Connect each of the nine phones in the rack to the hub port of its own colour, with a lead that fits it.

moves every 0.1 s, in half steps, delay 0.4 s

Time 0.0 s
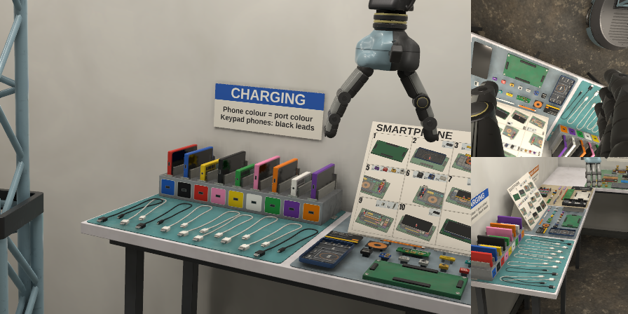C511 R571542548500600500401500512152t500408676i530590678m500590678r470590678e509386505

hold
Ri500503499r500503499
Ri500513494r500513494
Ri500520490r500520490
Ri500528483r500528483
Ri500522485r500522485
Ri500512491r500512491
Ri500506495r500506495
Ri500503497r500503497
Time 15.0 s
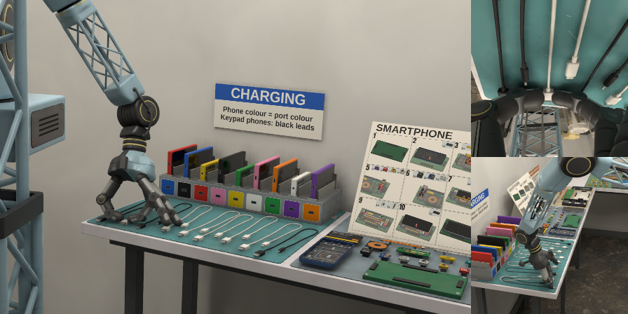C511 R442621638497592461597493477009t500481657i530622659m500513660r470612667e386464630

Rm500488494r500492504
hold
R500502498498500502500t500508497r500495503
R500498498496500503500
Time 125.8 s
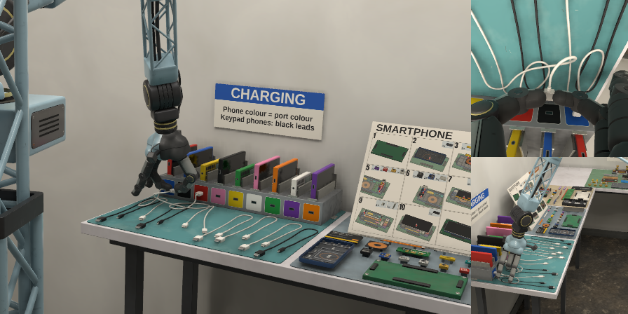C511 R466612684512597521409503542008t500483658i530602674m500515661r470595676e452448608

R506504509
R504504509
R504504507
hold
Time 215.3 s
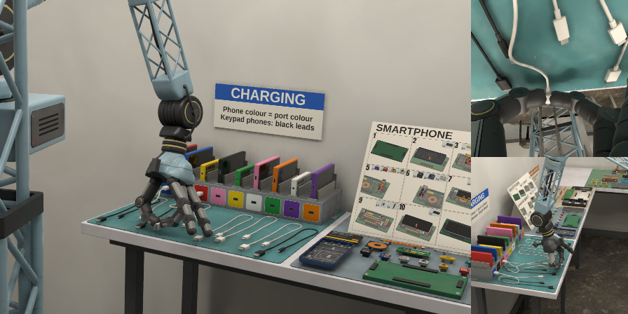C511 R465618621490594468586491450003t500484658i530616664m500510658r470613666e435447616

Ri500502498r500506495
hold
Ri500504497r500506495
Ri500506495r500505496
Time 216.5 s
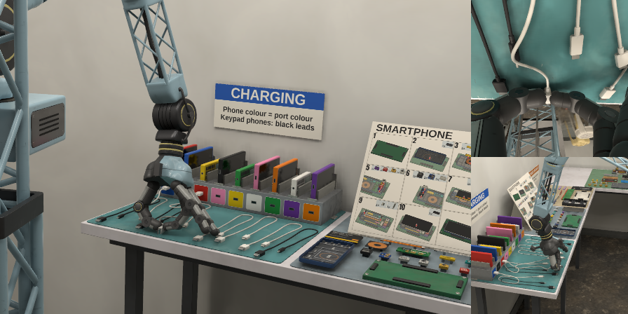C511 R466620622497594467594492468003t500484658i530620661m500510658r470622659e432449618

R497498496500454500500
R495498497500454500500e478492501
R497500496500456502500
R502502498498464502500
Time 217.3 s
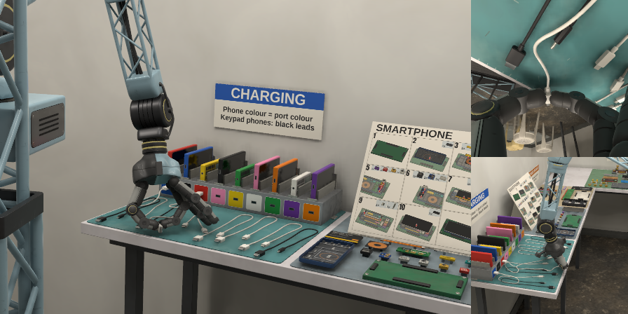C511 R465619620516594471595493529003t500484658i530620661m500510658r470622659e423445618

hold
Rr500501499
hold
hold
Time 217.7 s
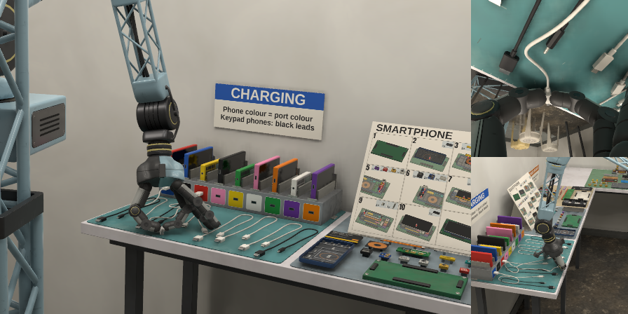C511 R466620622509594468599495516003t500484658i530621661m500510658r470622659e428447618

R502500500t500505497i500502498m500494497
R504500499t500502499i500501499m500498499
R506498501t500499500i500501500m500501500
R506498501
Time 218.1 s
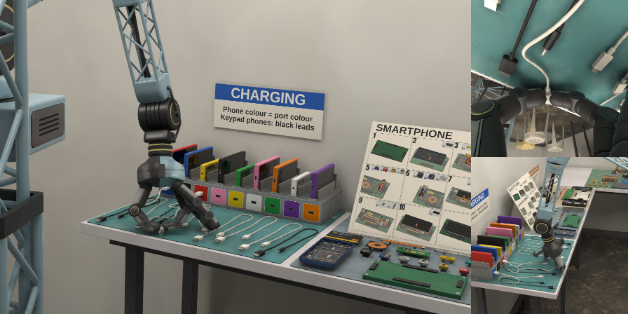C511 R466620621509594468599495514003t500484658i530621661m500510658r470623658e428447618

R508498500t500499500i500501499
R506496501t500499500i500500501m500501500
R504494501t500497500i500498502m500503500
R502492502t500493500i500501499m500508500
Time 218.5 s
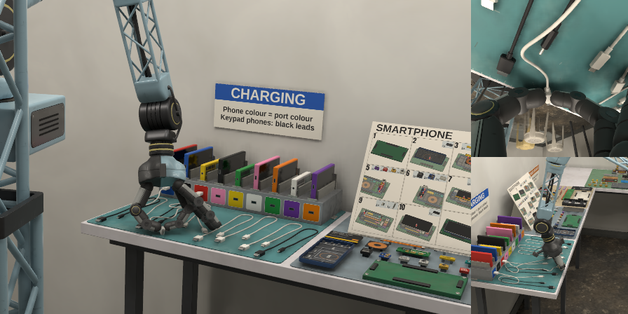C511 R467620621509594468599495514006t500483659i530620661m500512659r470623658e429447618

R500488500t500494499i500503497m500508500r500501499
R498484498t500497499m500506501
R496484499i500505496r500502499
R496486499
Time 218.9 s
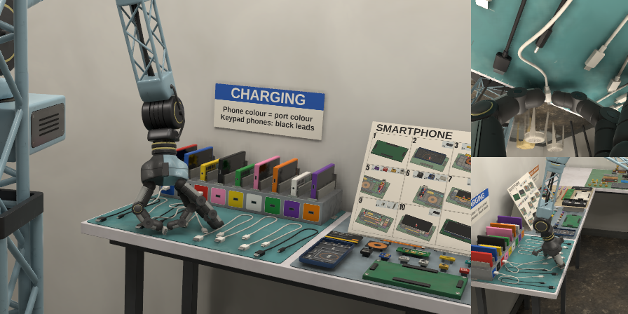C511 R468619622509594468599496514012t500480659i530620662m500515659r470623658e430446617

R498490500i500505496
R498494500i500502498
hold
Ri500501499
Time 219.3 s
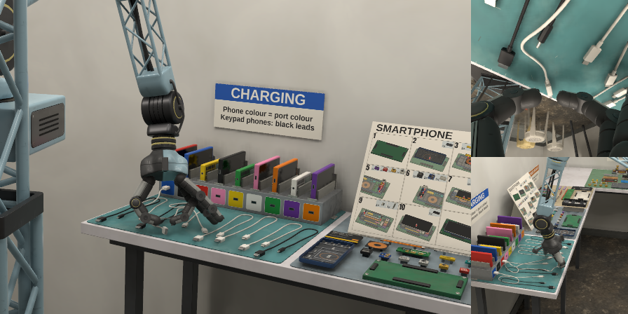C511 R467616621509594468599496514020t500477658i530623659m500520660r470625656e429444616

hold
Ri500503497
Rt500502500i500502498m500499500
R502500498501494496500t500505500m500495500
R502500498503486493500
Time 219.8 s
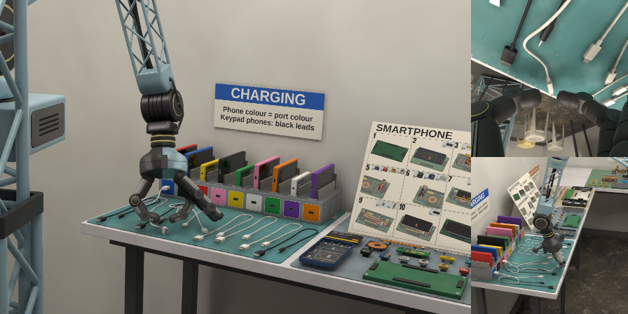C511 R467615622508594468599496514020t500477658i530623659m500520660r470625657e428443615

R500500498502480491500t500504500m500495500
R502500498502478489500t500503500m500495500
R501502496502482491500t500503500m500495500
R502500498503486493500t500504500m500495500
R502502498501492496500t500504500m500495500
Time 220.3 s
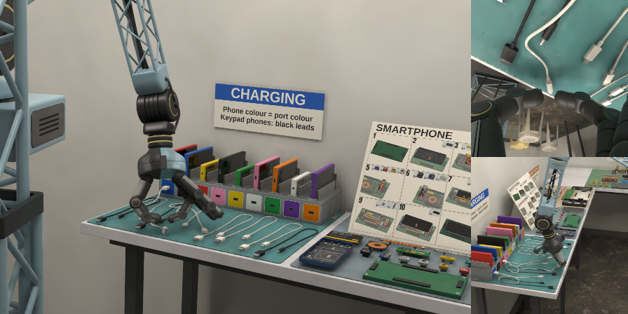C511 R467615621515594470597492523012t500481658i530622660m500516660r470625657e423443617

R500506500t500504500m500495500
R498508500t500504500
R500506500t500504500
R502506500t500505500
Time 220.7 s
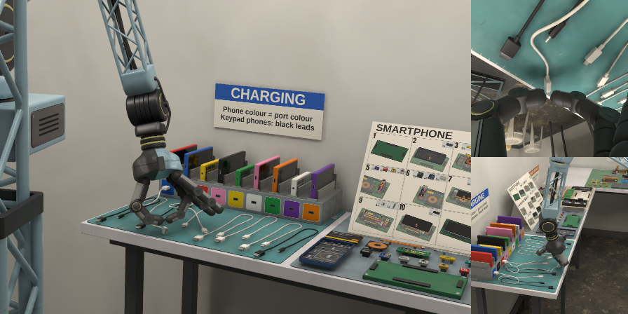C511 R468615621523594474593487533002t500485658i530622660m500510660r470625657e416443618

R504506501t500501498i500501499m500496498r500498502
R505504503t500501499i500498501r500495504
R505504503t500503498i500494505m500492496r500492506
R504506501t500504498i500494504m500491495r500493506
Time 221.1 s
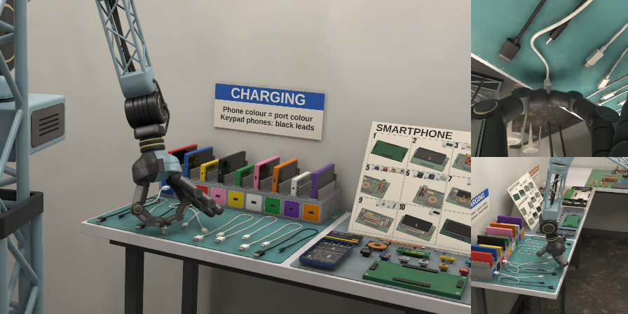C511 R468617621523594474593486533000t500488658i530622660m500508661r470625657e416444619

R504506501t500511493i500498501m500480487r500492506
R504506501t500508495i500494504m500485490r500492506
R502506500t500513491i500499501m500476483r500492506
R502504500t500516489i500501500m500473480r500492505
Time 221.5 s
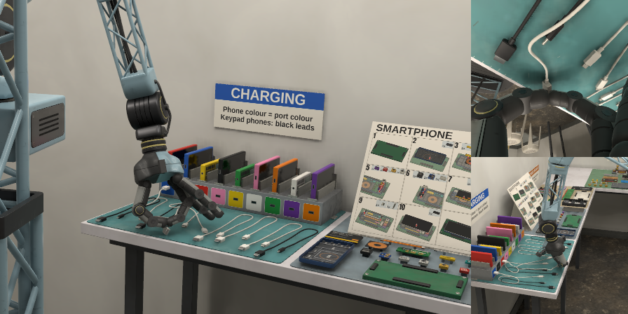C511 R469617621523594474593486533000t500489657i530614666m500507660r470618662e417445620

R502502502t500518488i500502498m500471477r500493505
R502502502r500496502
R500502500i500497502r500497502
Ri500493504r500501499
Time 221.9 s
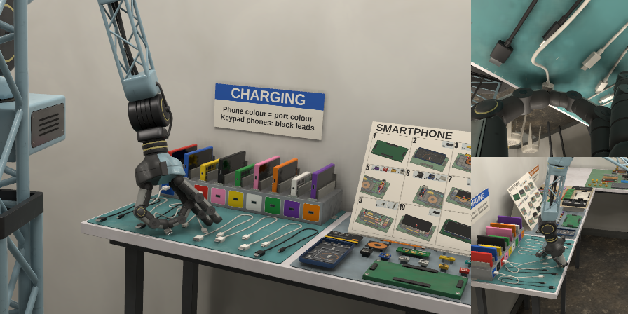C511 R469618621523594474593486533000t500489656i530608670m500506659r470609669e417446620

hold
Rt500514491i500493504m500476482r500503498
Rt500510493i500491504m500481486r500499500
Rt500506495i500491504m500486490r500497501
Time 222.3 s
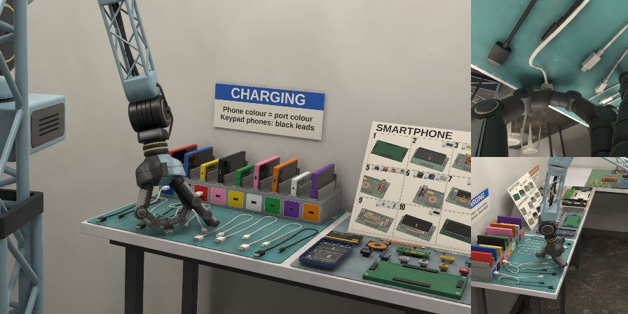C511 R470619622523594474593486533000t500490656i530607671m500506659r470601674e418446620

Rt500505497i500494503m500489493r500501499
Rt500501498i500503499m500495495r500506497
R500500500t500494500i500513493m500506499r500523486
Rt500489501i500524484m500514501r500529480
